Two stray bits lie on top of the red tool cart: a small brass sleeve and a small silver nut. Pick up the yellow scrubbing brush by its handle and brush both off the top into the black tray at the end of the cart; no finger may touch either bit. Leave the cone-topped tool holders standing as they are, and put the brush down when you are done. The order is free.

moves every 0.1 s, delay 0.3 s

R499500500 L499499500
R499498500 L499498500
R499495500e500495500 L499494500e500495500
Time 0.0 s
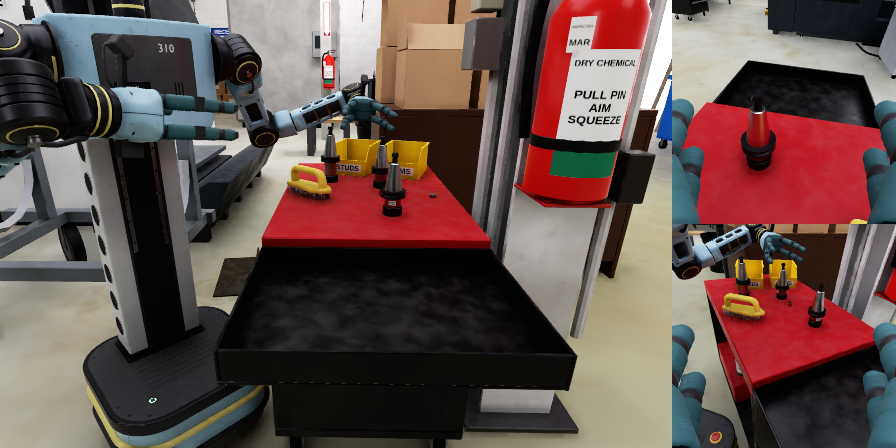C521 R447520404548518586588493452112t519434631i519566631m481566631r481434631e358540389 L520534530513522403401495485112t519566631i519434631m481434631r481566631e440545573

R499489500e500490500 L499489500e500490500
R499483501e500483500 L499483500e500483500
R498477501e500477500 L499477500e500477500
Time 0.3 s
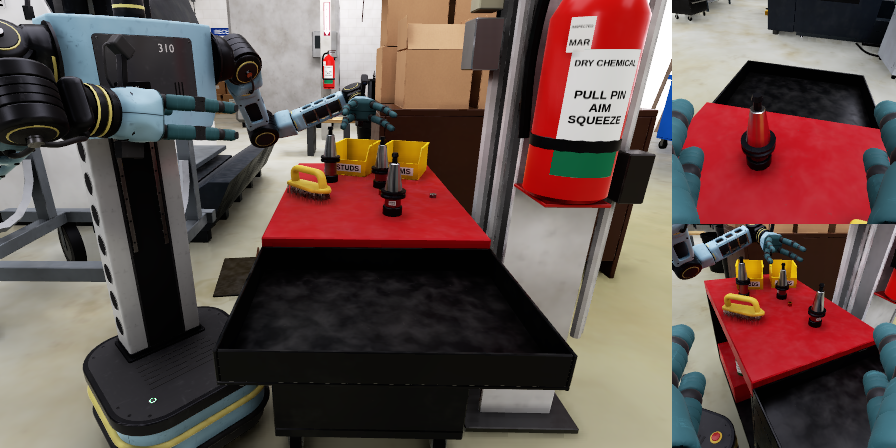C521 R447520404548518586588493452112t519434631i519566631m481566631r481434631e358539389 L520534530513522403401494485112t519566631i519434631m481434631r481566631e441545573

R498471501e500473500 L499471500e500473500
R498465500e501469499 L498465500e501470501
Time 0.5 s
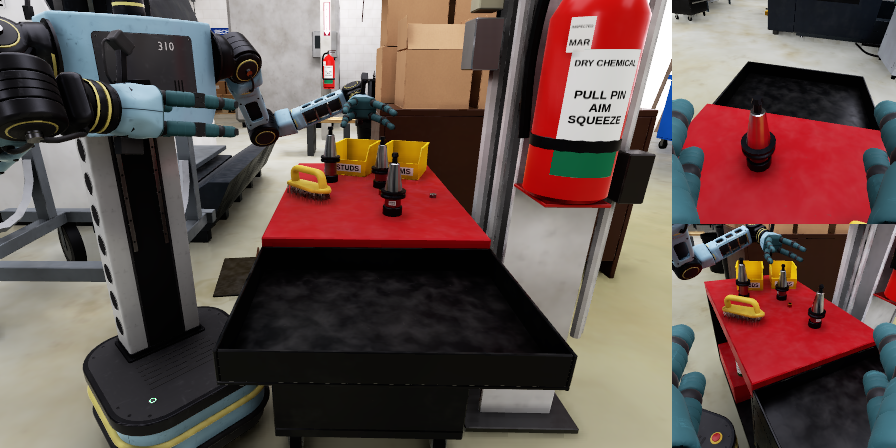C521 R447518404548518586588493452112t519434631i519566631m481566631r481434631e358537389 L520532530513522403401494485112t519566631i519434631m481434631r481566631e441543573

R499465500e502469499 L498464500e501469501
R499466500e501469499 L499466500e501470501
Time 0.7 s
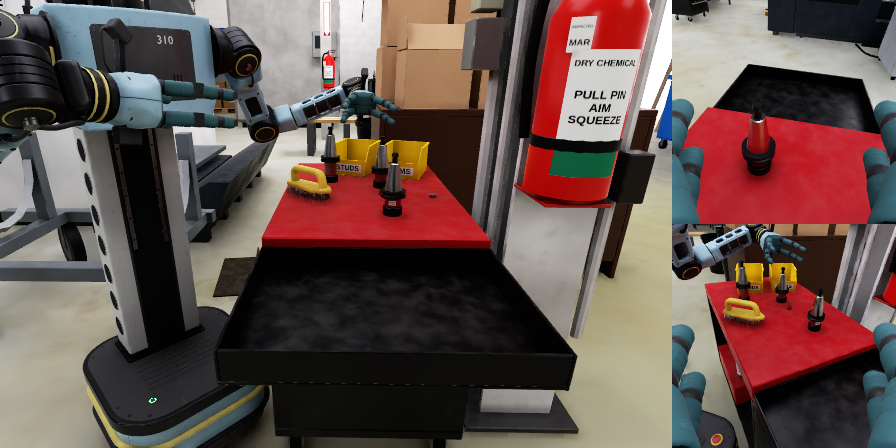C521 R447514404548518586588493452112t519434631i519566631m481566631r481434631e358534389 L520528530513522403401494485112t519566631i519434631m481434631r481566631e441539573

R499469500e501470500 L499469501e501471500
R499470500e500470500 L499470501e500471500
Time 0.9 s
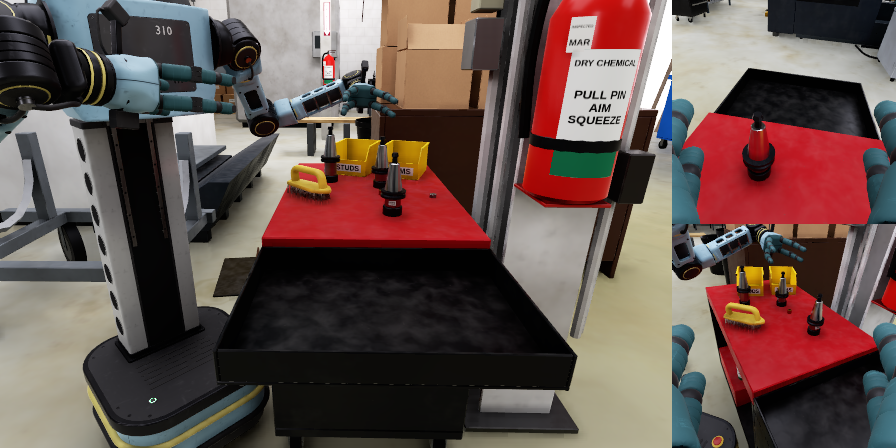C521 R447508404548518586588493452112t519434631i519566631m481566631r481434631e358529389 L520522530513522403401494485112t519566631i519434631m481434631r481566631e441534573

R499470500e500470500 L499469501e500470500
R499470500e500470500 L499470500e500470500
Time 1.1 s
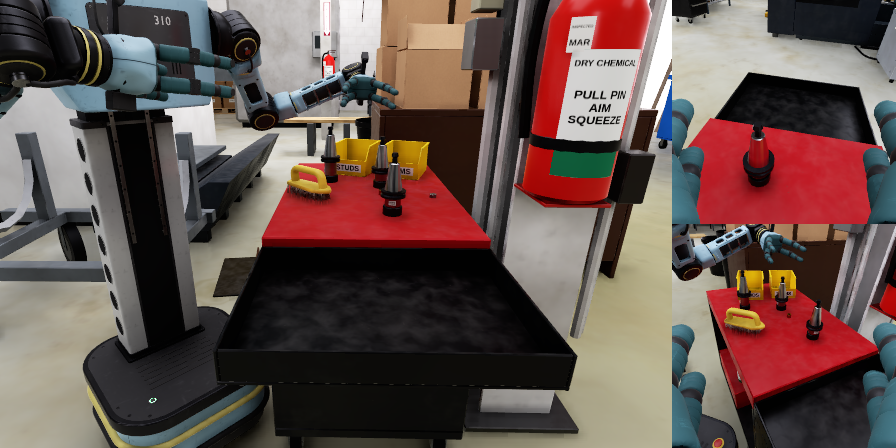C521 R447503404548518586588493452112t519434631i519566631m481566631r481434631e359524389 L520517530513522403401494485112t519566631i519434631m481434631r481566631e441530573

R499470500e500470500 L499469500e500470500
R498471500e500471500 L499471500e500471500
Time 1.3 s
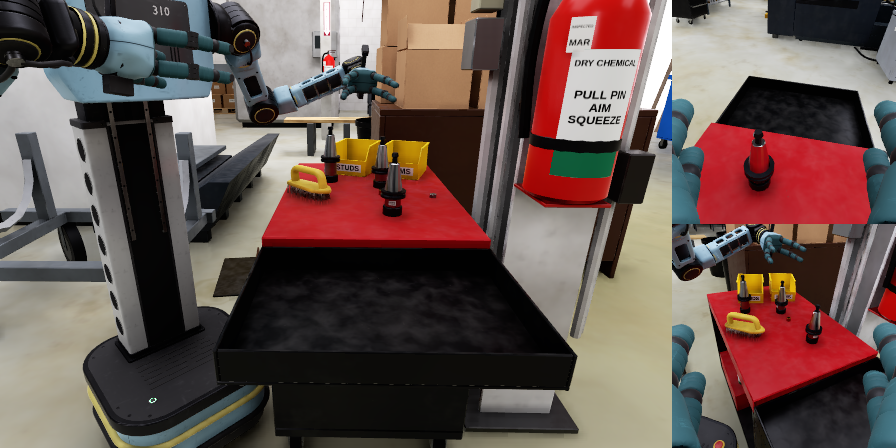C521 R447499404548518586588493452112t519434631i519566631m481566631r481434631e359520389 L520513530513522403401494485112t519566631i519434631m481434631r481566631e441525573

R498471500e500472500 L498471500e500471500
R498470500e500472500 L498470500e500472500
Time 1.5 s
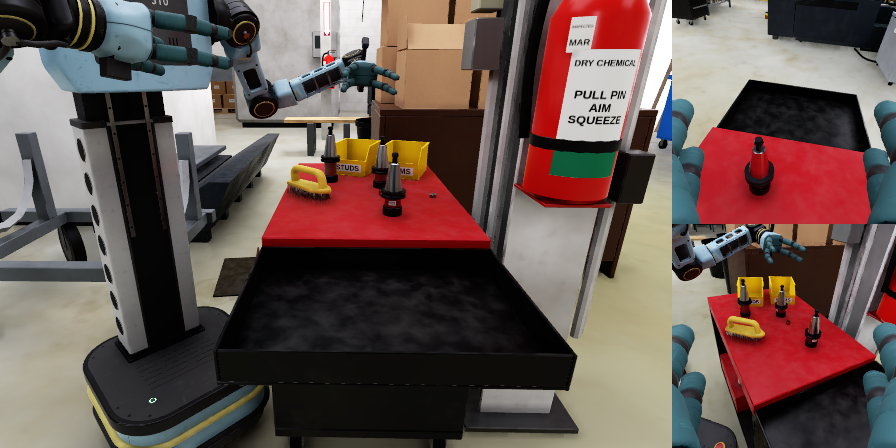C521 R447494404548518586588493452112t519434631i519566631m481566631r481434631e359515389 L520508530513522403401494485112t519566631i519434631m481434631r481566631e441521573

R499471500e501472500 L498471500e500472500
R499472501e500472500 L499471500e500472500
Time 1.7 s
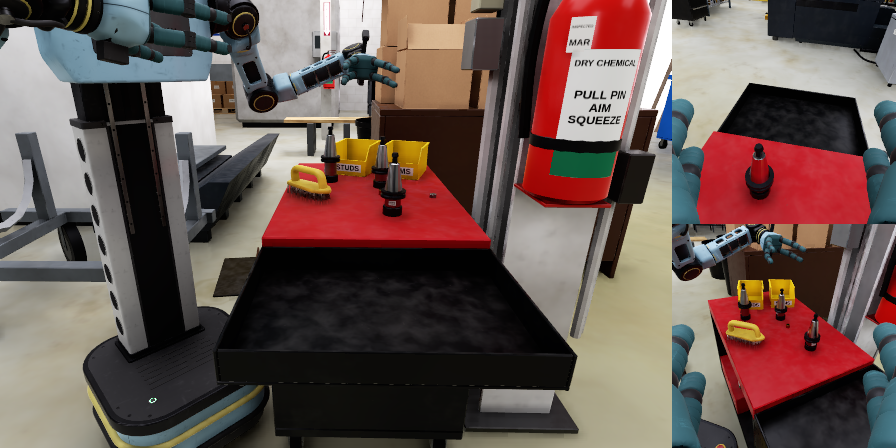C521 R447490404548518586588493452112t519434631i519566631m481566631r481434631e358511389 L520504530513522403401494485112t519566631i519434631m481434631r481566631e441516573

R499471501e500472500 L499471500e500472500
R499472501e500472500 L499472500e500472500
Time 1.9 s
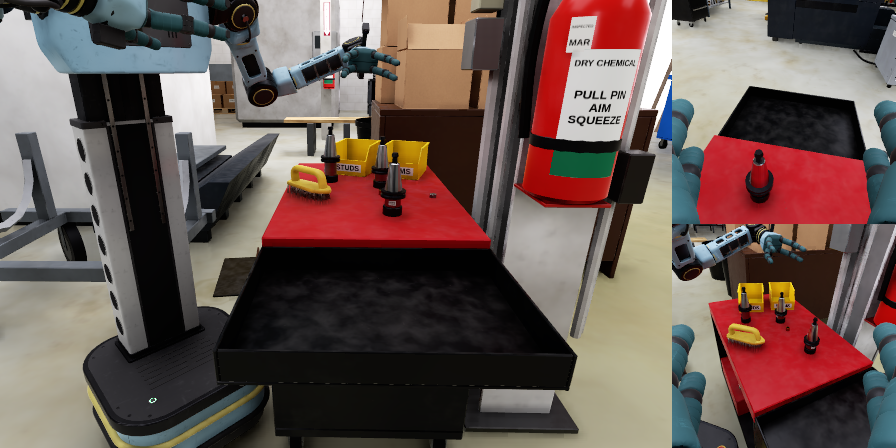C521 R447485404548518586588493452112t519434631i519566631m481566631r481434631e359506389 L520499530513522403401494485112t519566631i519434631m481434631r481566631e441512573

R498471500e500472500 L499471501e500472500
R498472500e500472500 L499472501e500472499
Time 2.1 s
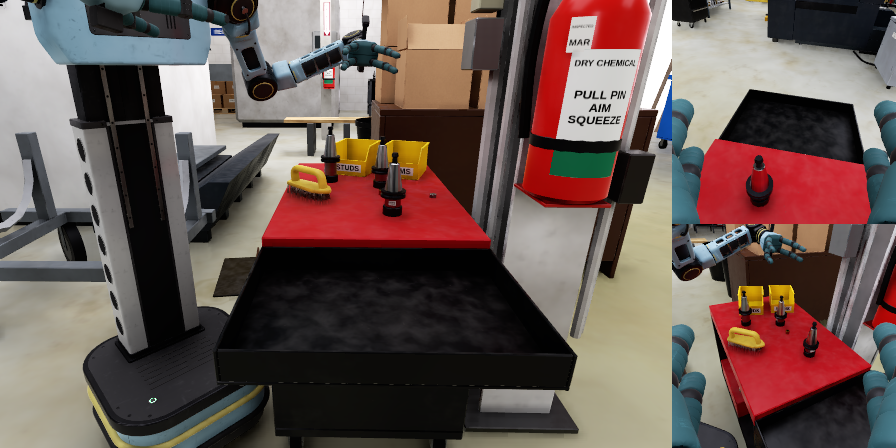C521 R447481404548518586588493452112t519434631i519566631m481566631r481434631e359502389 L520495530513522403401494485112t519566631i519434631m481434631r481566631e441508573

R498472500e500472501 L499472500e500472499
R499472500e500471501 L498471500e500471499
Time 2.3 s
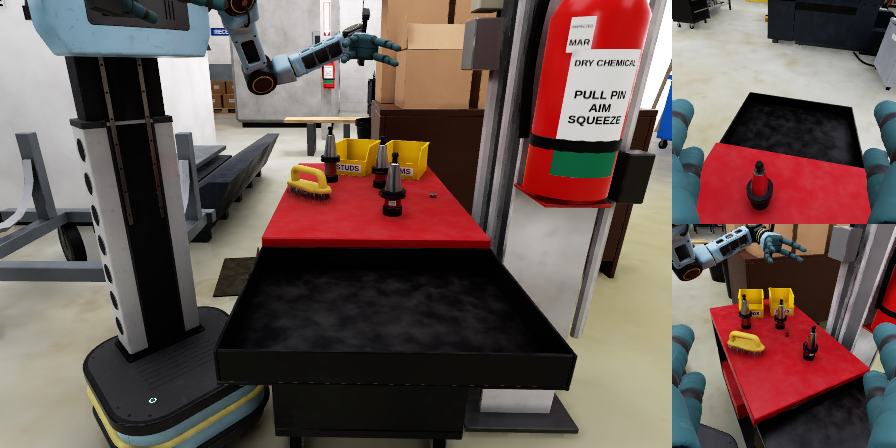C521 R447477404548518586588493452112t519434631i519566631m481566631r481434631e359498389 L520491530513522403401494485112t519566631i519434631m481434631r481566631e441503573

R499470500e501470500 L498469500e500470500
R499470500e500470500 L498470500e500470500
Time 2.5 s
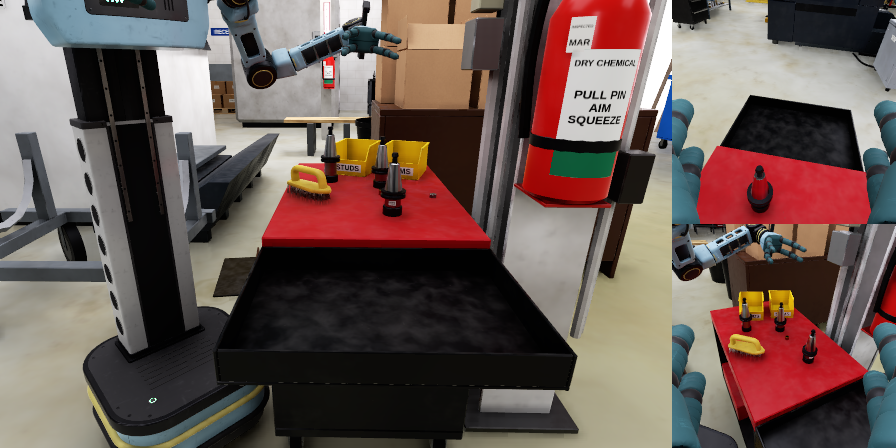C521 R447473404548518586588493452112t519434631i519566631m481566631r481434631e358494389 L520487530513522403401494485112t519566631i519434631m481434631r481566631e441499573

R498470500e500470500 L499470500e500470500
R498473500e499471501 L499473500e499471499
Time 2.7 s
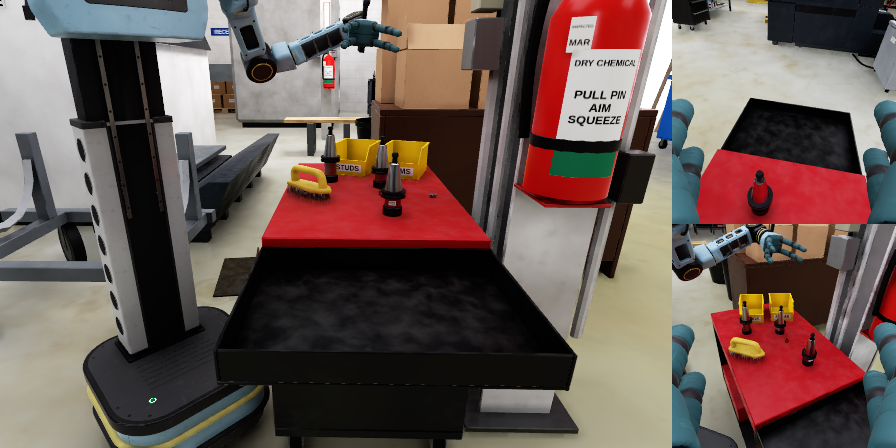C521 R447468404548518586588493452112t519434631i519566631m481566631r481434631e359489389 L520482530513522403401494485112t519566631i519434631m481434631r481566631e441495573

R498478500e499474501 L499477500e499473499
R499484500e499480501 L498483500e499480499
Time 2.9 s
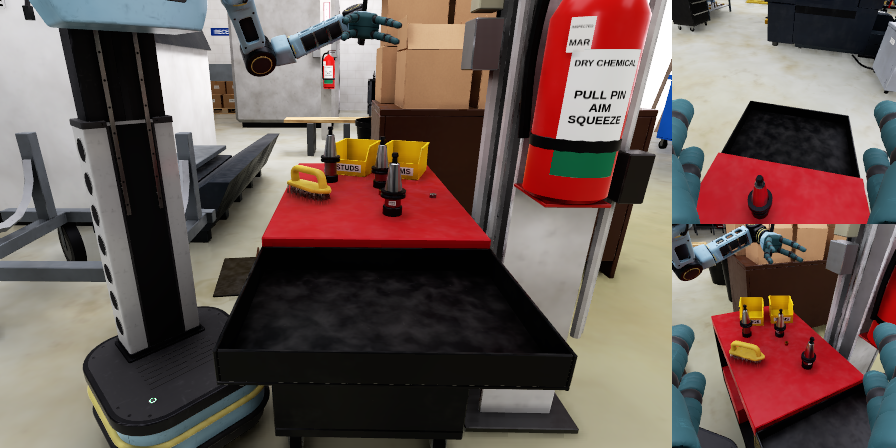C521 R447464404548518586588493452112t519434631i519566631m481566631r481434631e359484389 L520478530513522403401494485112t519566631i519434631m481434631r481566631e441490573

R499490500 Le499488500
hold
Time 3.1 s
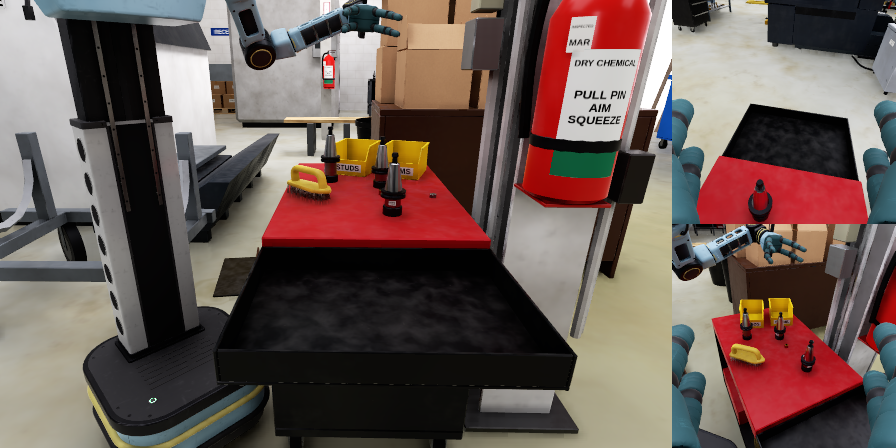C521 R447460404548518586588493452112t519434631i519566631m481566631r481434631e358480389 L520474530513522403401494485112t519566631i519434631m481434631r481566631e441486573

hold
hold
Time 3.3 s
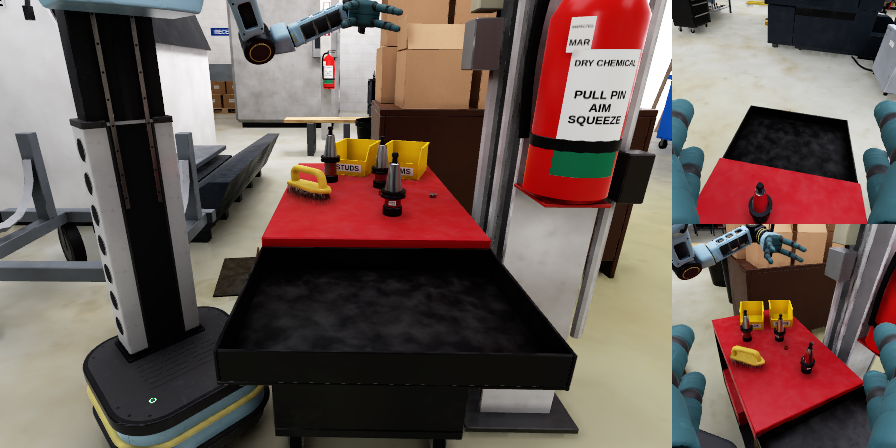C521 R447458404548518586588493452112t519434631i519566631m481566631r481434631e358478389 L520472530513522403401495485112t519566631i519434631m481434631r481566631e440483573

hold
R498499501 L497508498505500505500t500489500i500511500m500511500r500489500
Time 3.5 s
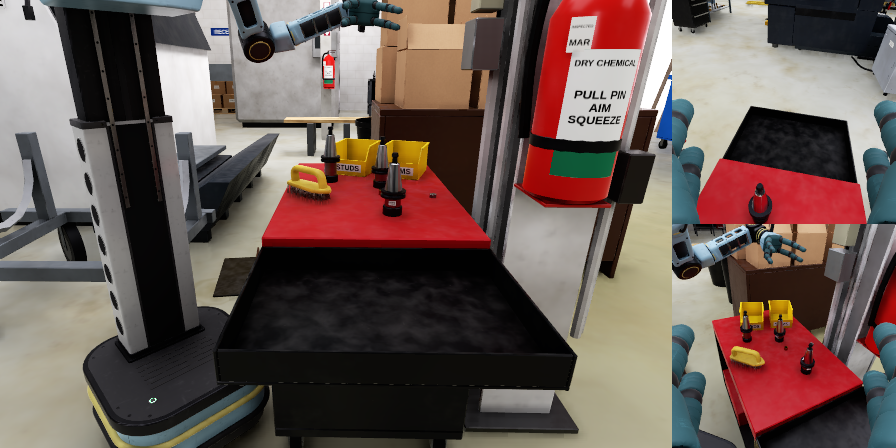C521 R447458404548518586588493452112t519434631i519566631m481566631r481434631e358477389 L520472530513522403401494485112t519566631i519434631m481434631r481566631e440483573

L496518495509500510500t500488500i500512500m500512500r500488500
L494528492514499514500t500489500i500511500m500511500r500489500
L492533491517499517500t500489500i500511500m500511500r500489500
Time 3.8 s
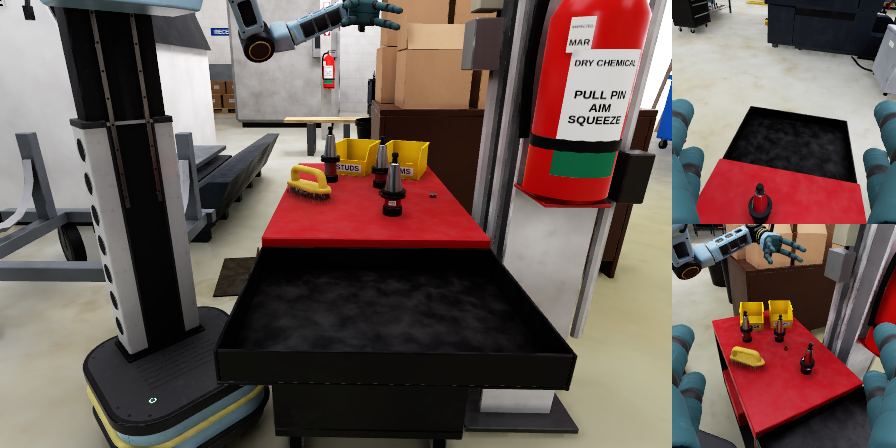C521 R447458404548518586588493452112t519434631i519566631m481566631r481434631e358477389 L520472530513522403401494485112t519566631i519434631m481434631r481566631e440483573

L490537492519498518500t500489500i500511500m500511500r500489500
L489538493520498518500t500489500i500511500m500511500r500489500
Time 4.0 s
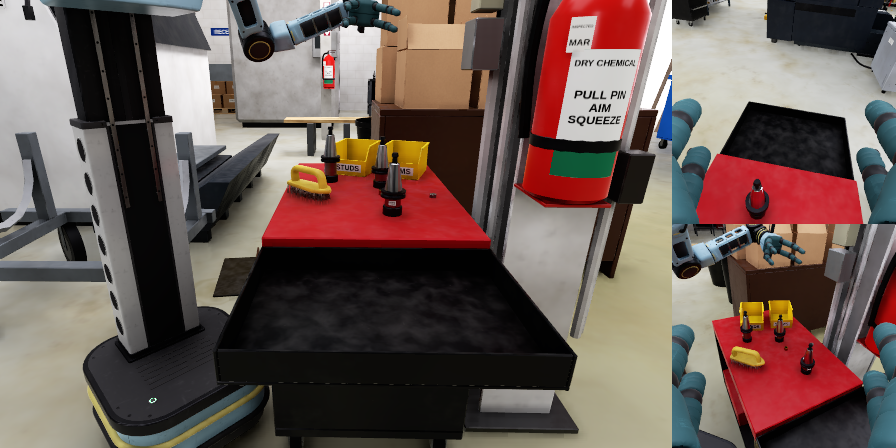C521 R447458404548518586588493452112t519434631i519566631m481566631r481434631e358477389 L519475529512527405402490485097t519556631i519443631m481443631r481557631e440481574

L487539494520497517500t500499500i500500499m500500499r500500499
L486539495521497516500t500493500i500511500m500511500r500489500
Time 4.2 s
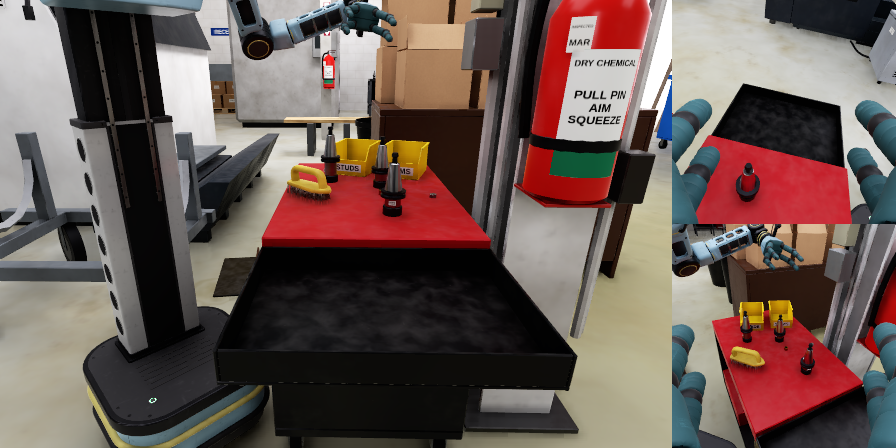C521 R447458404548518586588493452112t519434631i519566631m481566631r481434631e358477389 L518480528509537407403482483086t519550631i519448631m481448631r481552631e439479576

L485539496522497516500t500497500i500504500m500504500r500496500
L484539497522496515500i500505500m500505500r500495500e500490507
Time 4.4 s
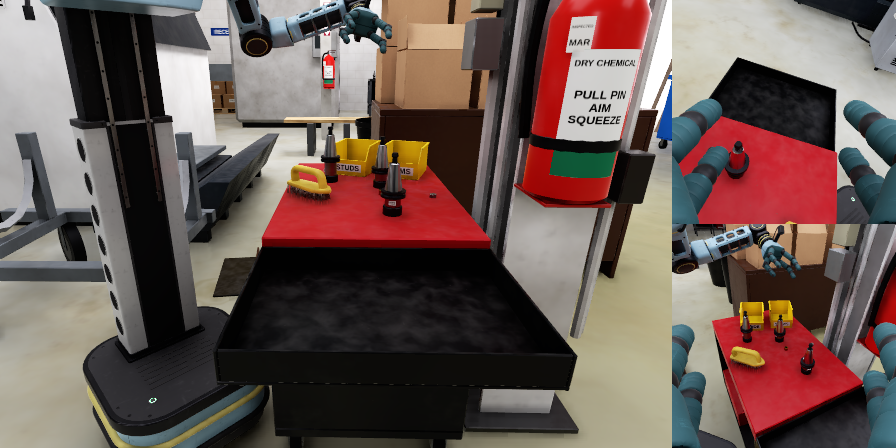C521 R447458404548518586588493452112t519434631i519566631m481566631r481434631e358477389 L517487527506547412405475480073t519544631i519455631m481455631r481545631e439477578

L483539498523496514500t500493499i500511499m500511499r500489499e500496503
L482539499523496513500t500484497i500524496m500524496r500476496
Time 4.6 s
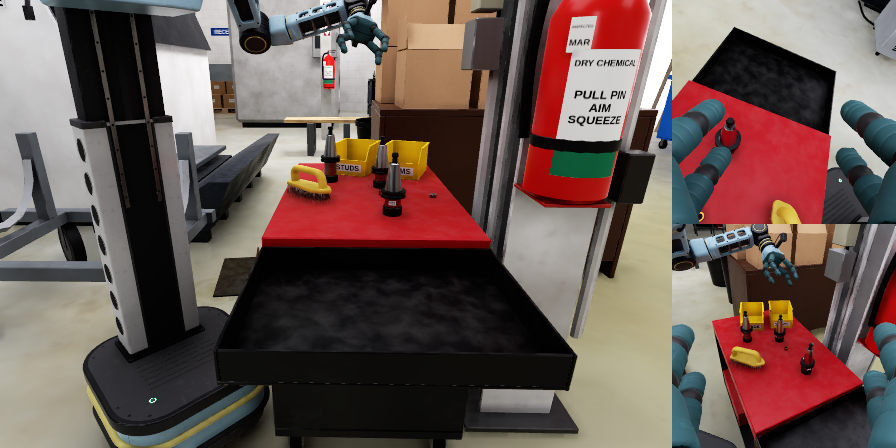C521 R447458404548518586588493452112t519434631i519566631m481566631r481434631e358477389 L515493526503556417408469475069t519542632i519457631m481457631r481543631e438475579

L481539500524496512500t500501500i500499500m500499500r500501500e500497502
L480540501524495511500e500501499
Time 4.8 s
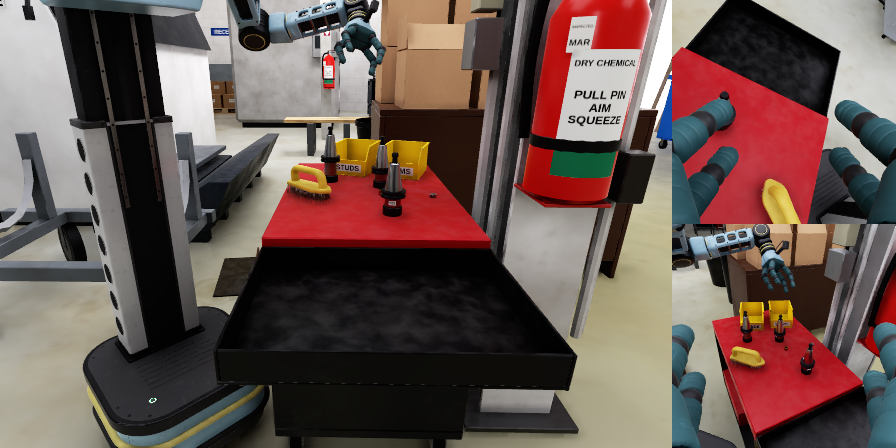C521 R447458404548518586588493452112t519434631i519566631m481566631r481434631e358477389 L513499526500566424412464469065t519540631i519459631m481459631r481541631e438474580

L478539502525495509500e499502498
L477539504525494508500
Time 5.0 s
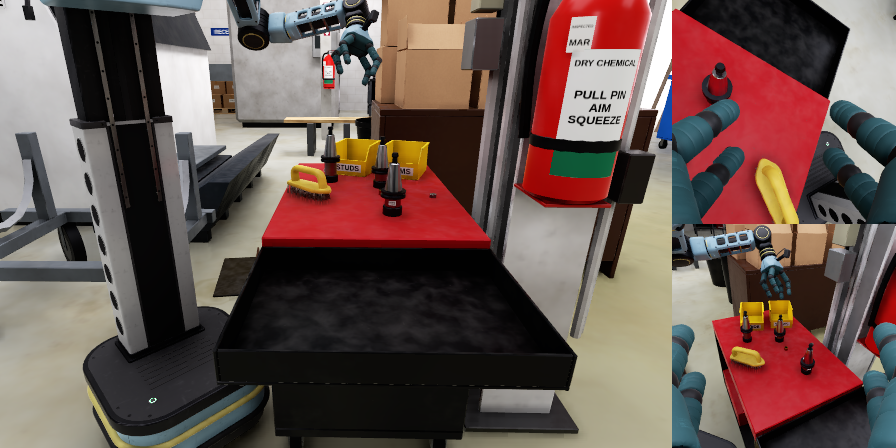C521 R447458404548518586588493452112t519434631i519566631m481566631r481434631e358477389 L510506525496574433415462463043t519531630i519472630m481472630r481528630e438474581

L476539505526495506500
L476539506526495505500e498499501
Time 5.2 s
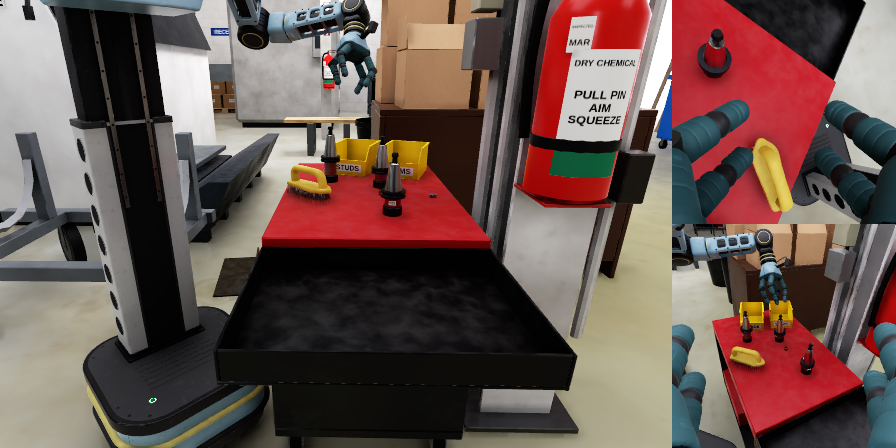C521 R447458404548518586588493452112t519434631i519566631m481566631r481434631e358477389 L507512526493582443418462456058t519538631i519464631m481464631r481536631e438474580

L475539506526495502500e496504497
L474538507526494500500e494504497
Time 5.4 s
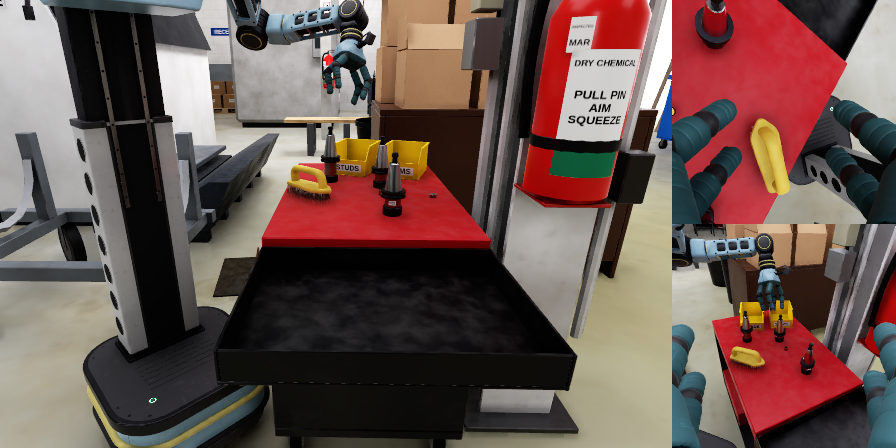C521 R447458404548518586588493452112t519434631i519566631m481566631r481434631e358477389 L504519527491588454421465449063t519540631i519461631m481461631r481539631e438474580

L472538507526495498500e493502499
L470537508526495496500
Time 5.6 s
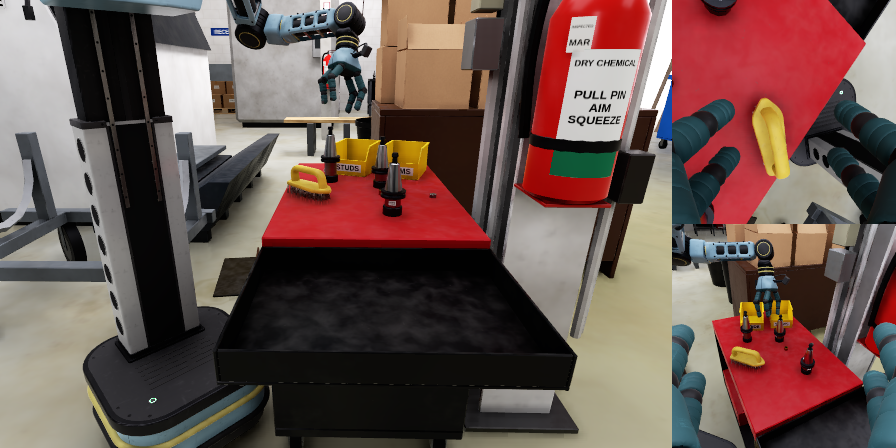C521 R447458404548518586588493452112t519434631i519566631m481566631r481434631e358477389 L500525528489593466424470443064t519540631i519460631m481460631r481540631e437474580

L469538508525496493500
L467537507524496489500
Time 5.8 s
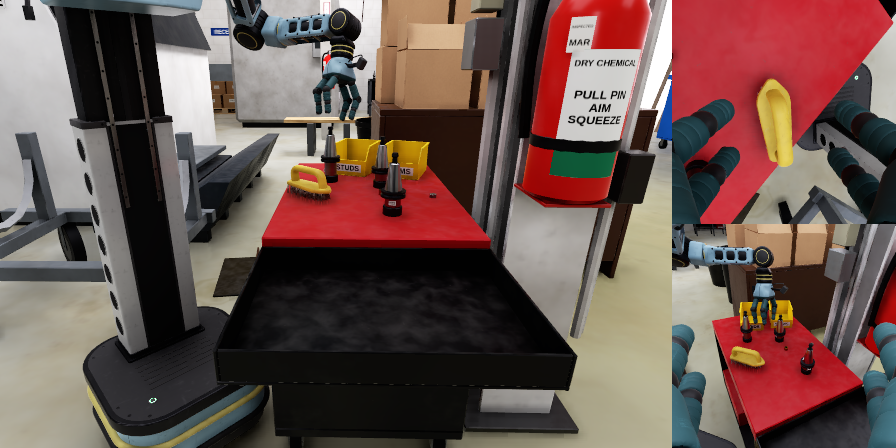C521 R447458404548518586588493452112t519434631i519566631m481566631r481434631e358477389 L496531529490597479426479437064t519540631i519460631m481460631r481540631e436475580

L465537506522497485500
L463535504519498482500
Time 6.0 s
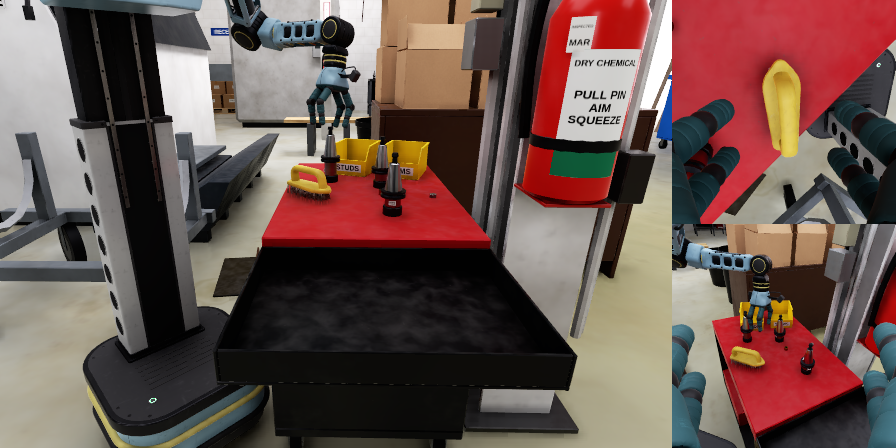C521 R447458404548518586588493452112t519434631i519566631m481566631r481434631e358477389 L492537530492599492427489432064t519540631i519460631m481460631r481540631e435474580

L463532501514499481500
L466526498509500481500
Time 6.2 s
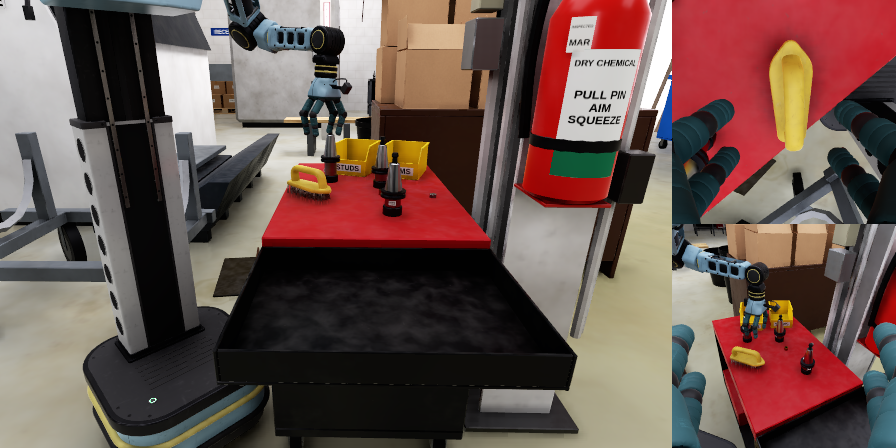C521 R447458404548518586588493452112t519434631i519566631m481566631r481434631e358477389 L487543532498600505428502430064t519540631i519460631m481460631r481540631e433474580

L475517497505500486500e479498498
L485509498
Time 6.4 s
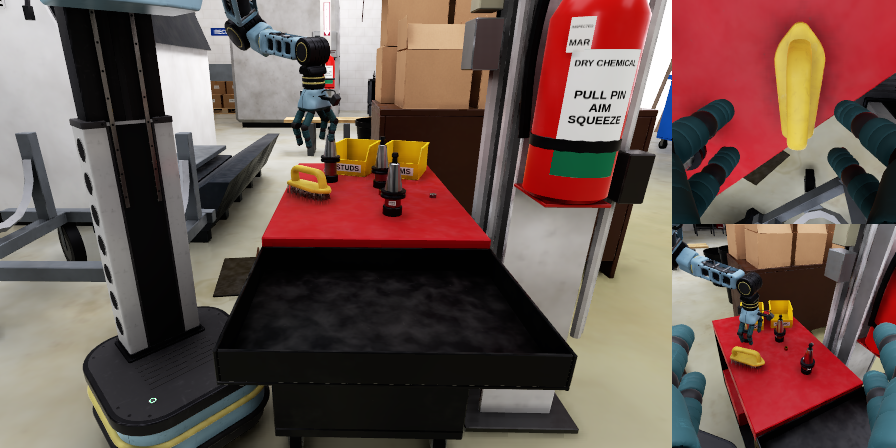C521 R447458404548518586588493452112t519434631i519566631m481566631r481434631e358477389 L482549533507599516430516430064t519540631i519460631m481460631r481540631e429475579

hold
hold
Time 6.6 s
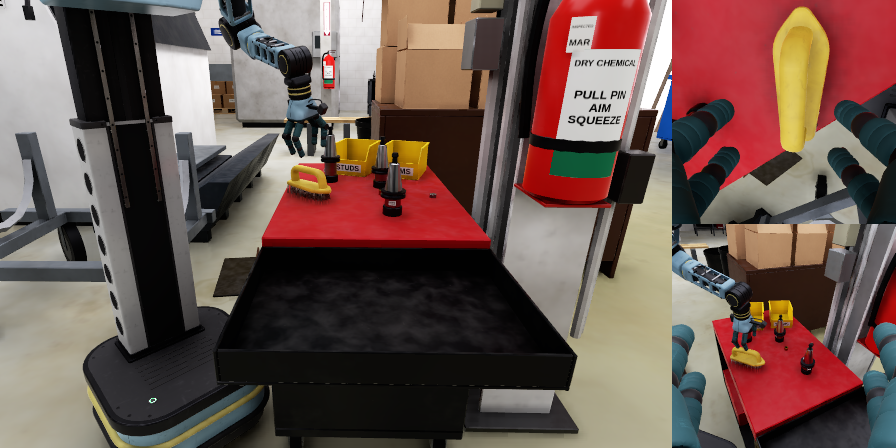C521 R447458404548518586588493452112t519434631i519566631m481566631r481434631e358477389 L477553532516596521432526431064t519540631i519460631m481460631r481540631e424474579

hold
hold
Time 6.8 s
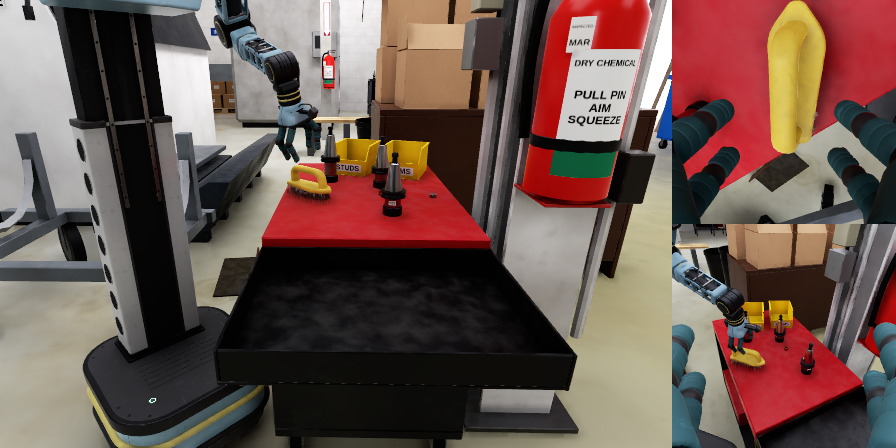C521 R447458404548518586588493452112t519434631i519566631m481566631r481434631e358477389 L475554532521595522434530432064t519540631i519460631m481460631r481540631e423474579

hold
hold
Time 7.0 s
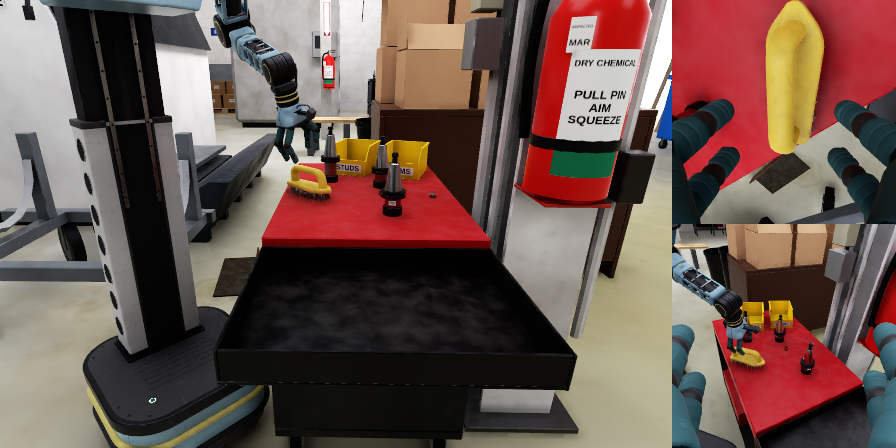C521 R447458404548518586588493452112t519434631i519566631m481566631r481434631e358477389 L475554532521595522434530432064t519540631i519460631m481460631r481540631e423474579

L499499501
hold
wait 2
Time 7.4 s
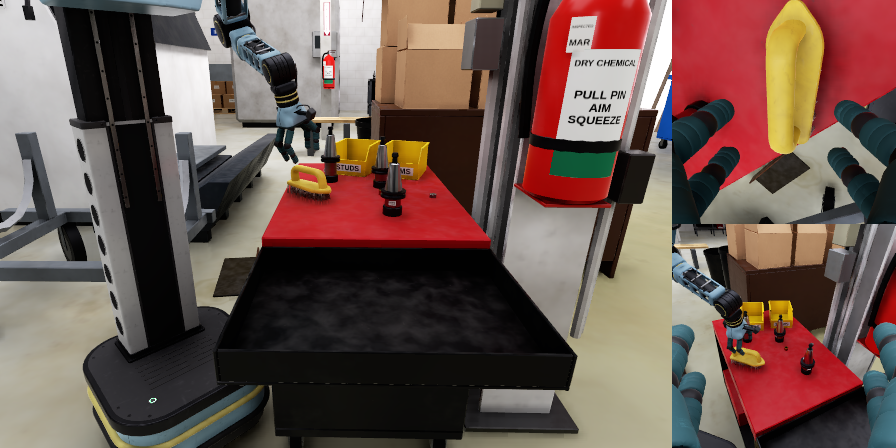C521 R447458404548518586588493452112t519434631i519566631m481566631r481434631e358477389 L475554532521595522434530432064t519540631i519460631m481460631r481540631e423474579

L501506503t500495500i500505500m500505500r500495500
L503513504
L505519506t500495500
L506522506t500495500i500505500m500505500r500495500
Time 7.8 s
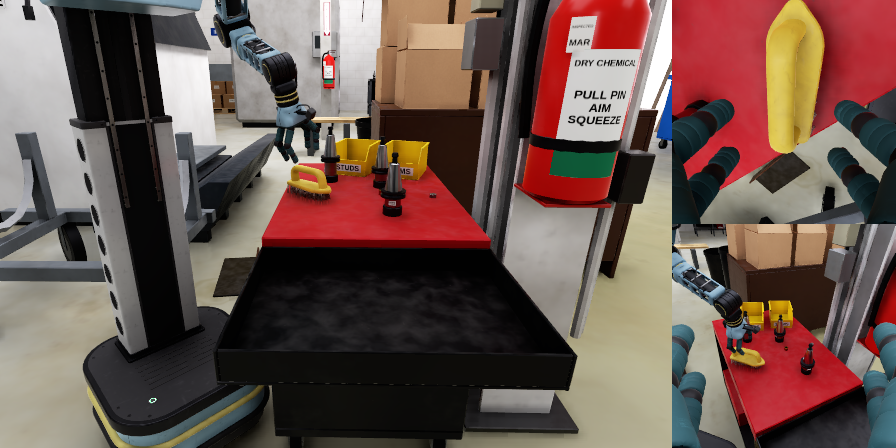C521 R447458404548518586588493452112t519434631i519566631m481566631r481434631e358477389 L475555532521595522434530432063t519539631i519461631m481461631r481539631e423474579

L506524507t500495500i500505500m500505500r500495500
L506524507t500495500i500505500m500505500r500495500
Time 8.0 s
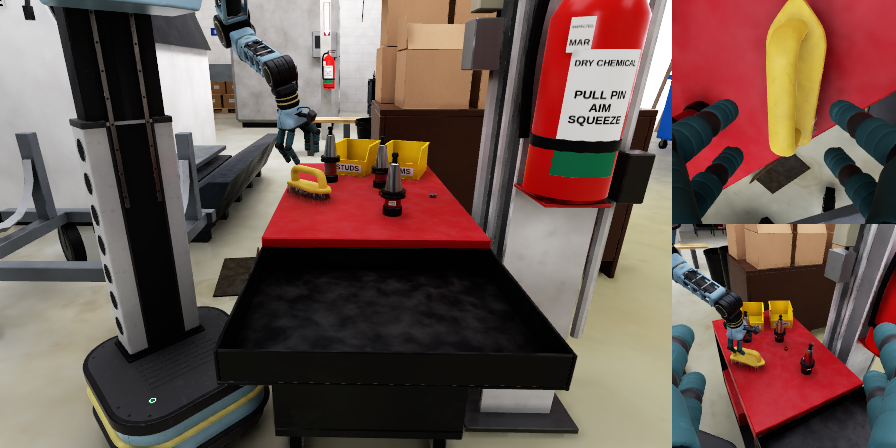C521 R447458404548518586588493452112t519434631i519566631m481566631r481434631e358477389 L476557533521595522434530432056t519536631i519464631m481464631r481536631e424475578

L505522507t500495500i500505500m500505500r500495500
L505519505t500495500i500505500m500505500r500495500
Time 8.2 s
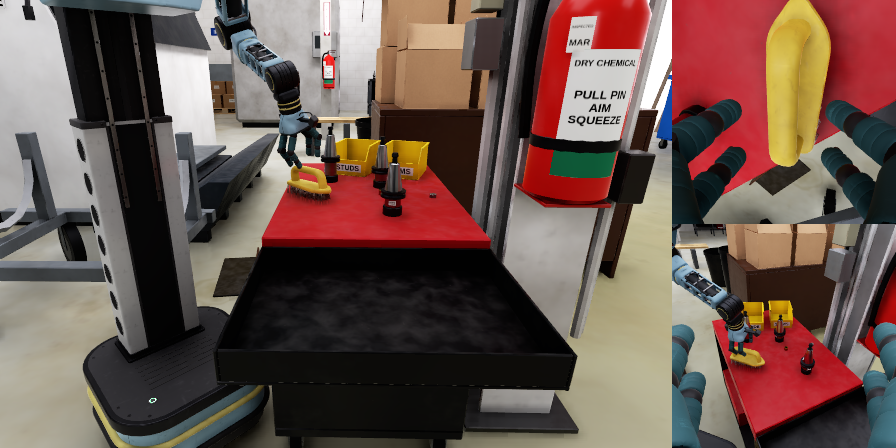C521 R447458404548518586588493452112t519434631i519566631m481566631r481434631e358477389 L477561534521595522434530432050t519533631i519466631m481466631r481534631e424476577

L503513504t500494500i500505500m500505500r500495500
Lt500494500i500505500m500505500r500495500
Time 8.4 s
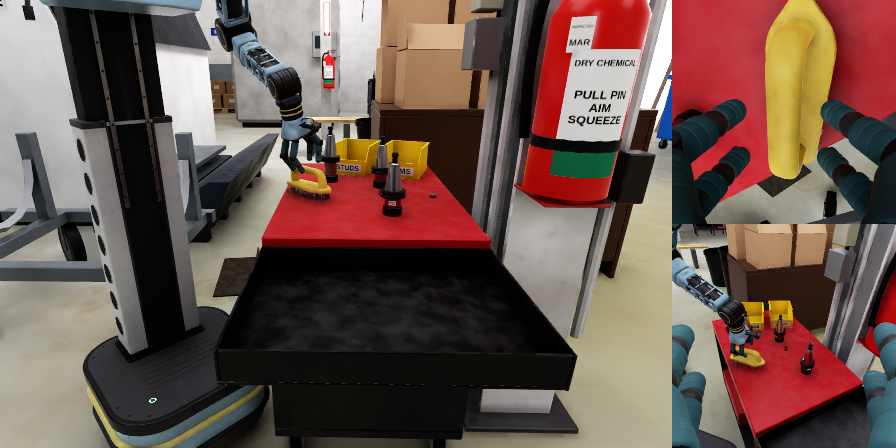C521 R447458404548518586588493452112t519434631i519566631m481566631r481434631e358477389 L478565535521595522434530432045t519530631i519469631m481469631r481531631e425477577

Lt500494500i500506500m500506500r500494500
Lt500494500i500506500m500506500r500494500
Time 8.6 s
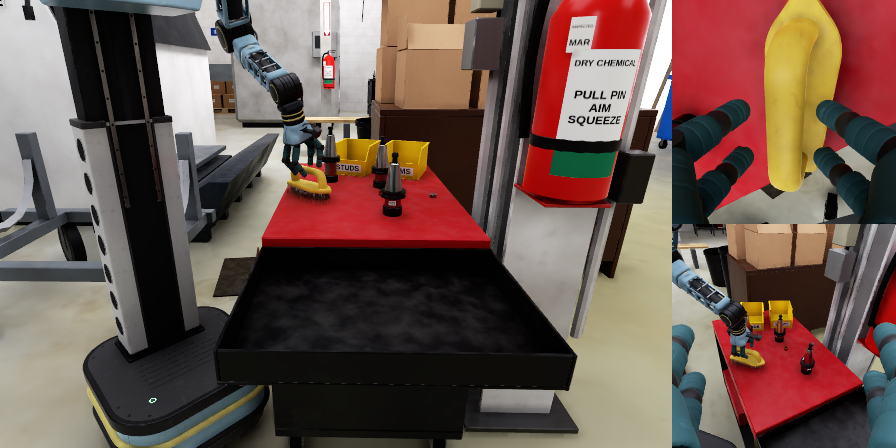C521 R447458404548518586588493452112t519434631i519566631m481566631r481434631e358477389 L478567535521595522434530432039t519527631i519472631m481472631r481528631e425478576

Lt500494500i500506500m500506500r500494500
Lt500494500i500506500m500506500r500494500
